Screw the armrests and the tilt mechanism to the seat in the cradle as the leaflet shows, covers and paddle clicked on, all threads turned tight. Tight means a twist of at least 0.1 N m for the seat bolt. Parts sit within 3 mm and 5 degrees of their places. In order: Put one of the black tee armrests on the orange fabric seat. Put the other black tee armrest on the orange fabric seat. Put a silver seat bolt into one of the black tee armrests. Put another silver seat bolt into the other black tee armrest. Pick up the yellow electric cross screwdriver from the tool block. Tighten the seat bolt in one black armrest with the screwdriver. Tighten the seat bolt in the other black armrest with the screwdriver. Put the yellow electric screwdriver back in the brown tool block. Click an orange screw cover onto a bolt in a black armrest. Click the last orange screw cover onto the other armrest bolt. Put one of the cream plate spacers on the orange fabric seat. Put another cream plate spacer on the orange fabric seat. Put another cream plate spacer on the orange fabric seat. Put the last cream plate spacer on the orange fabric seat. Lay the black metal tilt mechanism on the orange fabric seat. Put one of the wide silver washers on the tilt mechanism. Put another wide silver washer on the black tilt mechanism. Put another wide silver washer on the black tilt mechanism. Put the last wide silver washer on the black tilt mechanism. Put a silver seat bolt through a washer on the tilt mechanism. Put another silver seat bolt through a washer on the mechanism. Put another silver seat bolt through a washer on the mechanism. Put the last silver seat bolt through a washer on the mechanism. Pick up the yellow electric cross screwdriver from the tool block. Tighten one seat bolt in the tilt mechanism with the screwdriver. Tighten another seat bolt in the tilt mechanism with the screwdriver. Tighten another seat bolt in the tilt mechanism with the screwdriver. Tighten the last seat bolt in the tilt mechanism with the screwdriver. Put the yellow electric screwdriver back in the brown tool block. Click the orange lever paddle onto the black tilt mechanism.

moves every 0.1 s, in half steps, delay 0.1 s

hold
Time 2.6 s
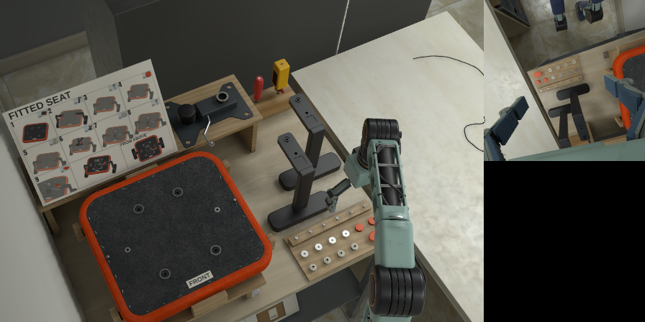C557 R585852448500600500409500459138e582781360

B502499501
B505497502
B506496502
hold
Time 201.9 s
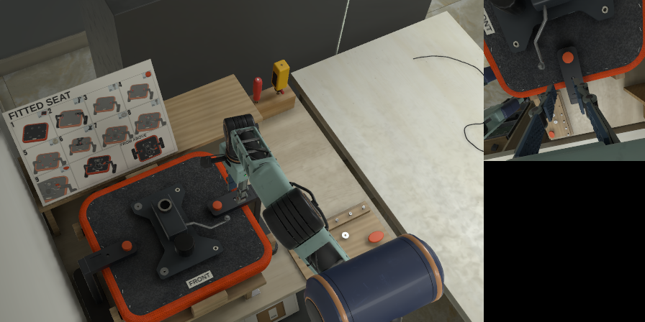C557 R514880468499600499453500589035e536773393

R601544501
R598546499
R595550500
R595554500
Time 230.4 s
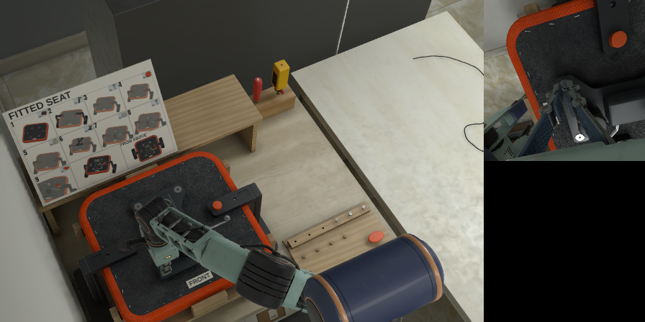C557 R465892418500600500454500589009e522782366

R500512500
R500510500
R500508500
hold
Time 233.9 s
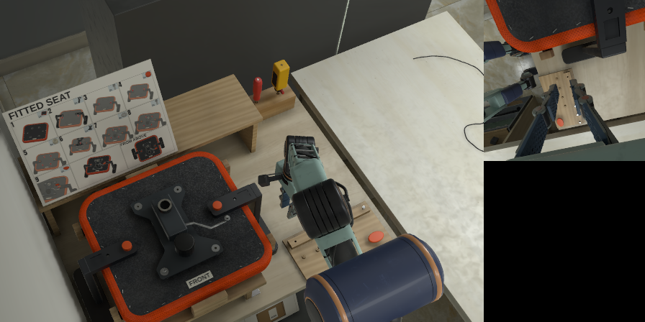C557 R549892463499600499453501588026e548767397

R582554543
R580556542
R578558541
R577564538
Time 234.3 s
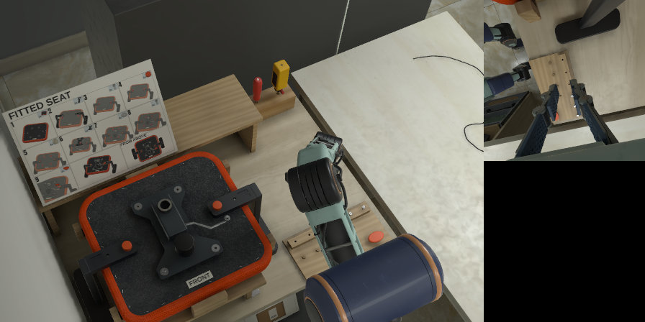C557 R567904473500600499454501589026e548774413

R572570536
R566574533
R559582530
R548586525
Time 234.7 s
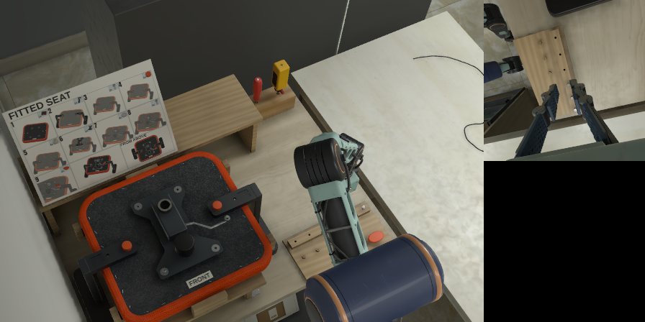C557 R583920481500600499454501589026e553784432

R534584516
R522574510e518550546
R508554506
R502538501
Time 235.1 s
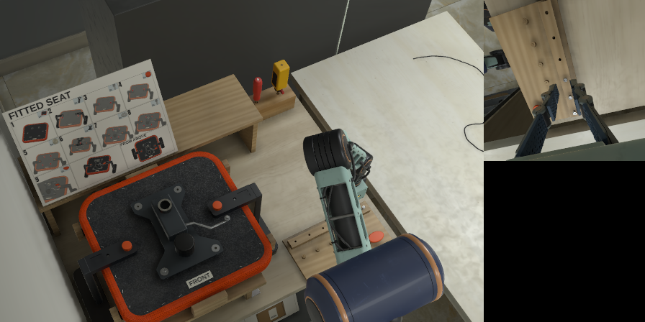C557 R591937485500600499454501589026e559797446

R500518500
hold
hold
hold
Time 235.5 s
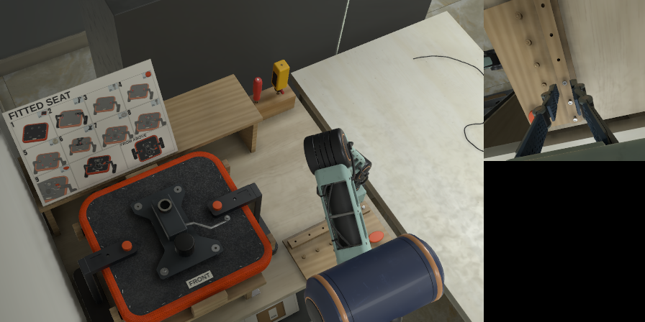C557 R591943485500600500454500589026e560800449

R502516501
R502530501
R502532501
R500524500
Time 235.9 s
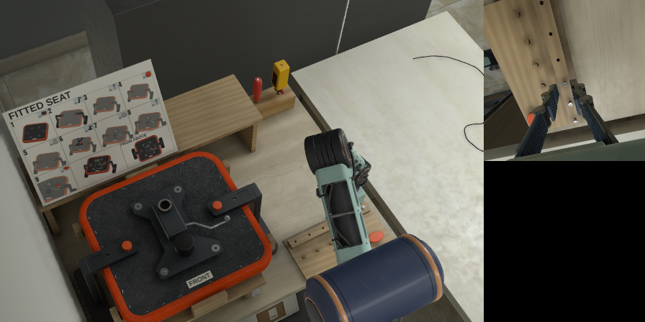C557 R592946486500600500454500589026e561802450

R500516500
R500510500
hold
hold
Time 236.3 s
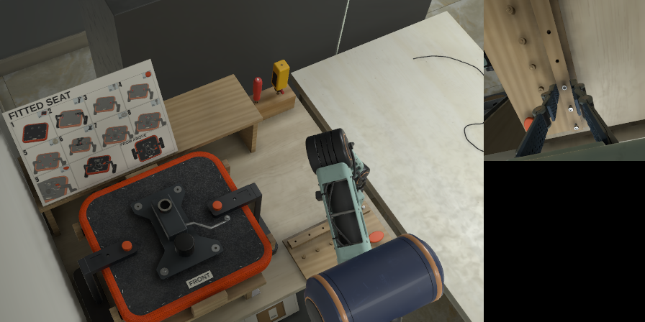C557 R592950486500600500454500589026e562805452

hold
R500500500500500500474
hold
hold
hold
